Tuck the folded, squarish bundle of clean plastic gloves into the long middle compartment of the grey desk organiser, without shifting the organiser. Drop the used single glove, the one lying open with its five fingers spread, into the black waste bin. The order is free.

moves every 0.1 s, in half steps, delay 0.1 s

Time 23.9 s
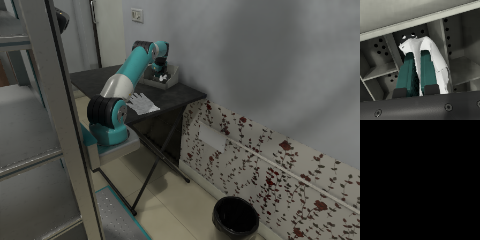C531 R472622579487594531555481582007e465562489

R500500500500500500506
hold
hold
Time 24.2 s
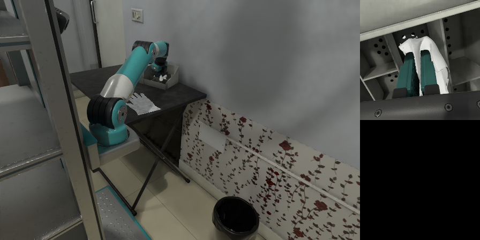C531 R472622579487594531555481582012e465562489

hold
R500490500
R500470500501498498500
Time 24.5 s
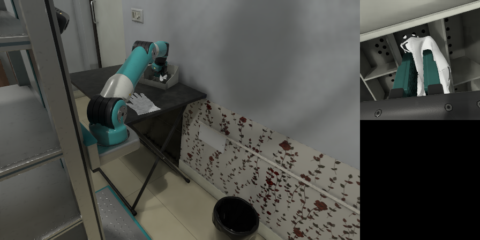C531 R472622579487594531555481582012e465562489

R502448501504498497500
R501436498505498498500
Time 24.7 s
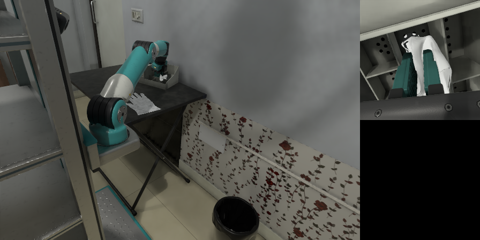C531 R472620579488594531554481582013e465561488

R502426492506500497500
R503416486510502494500
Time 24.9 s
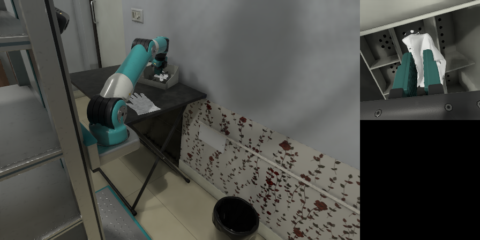C531 R473613579488594532553479582013e465558487

R502420483511502492500
R502434483510502494500
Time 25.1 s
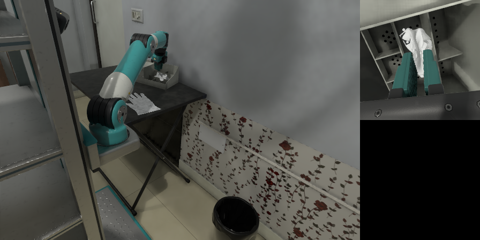C531 R473605577490593535553475581013e463551484

R501458489506502497500
R501480494
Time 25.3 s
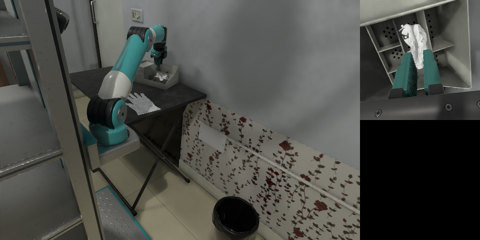C531 R473598575493592539553471579013e462545480

hold
hold
